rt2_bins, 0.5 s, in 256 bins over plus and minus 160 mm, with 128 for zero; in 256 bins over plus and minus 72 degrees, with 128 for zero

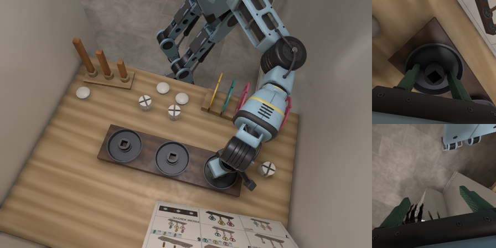R 255 -338 399, 0 0 -100, 0 100 0, 110. L 242 758 51, 1 0 -100, 100 -1 1, 63. Base. Camera 464 832 834, -21 -32 -92, -91 41 7

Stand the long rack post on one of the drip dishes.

0 128 128 128 128 128 128 0 145 96 173 133 128 111 110 128 128 128
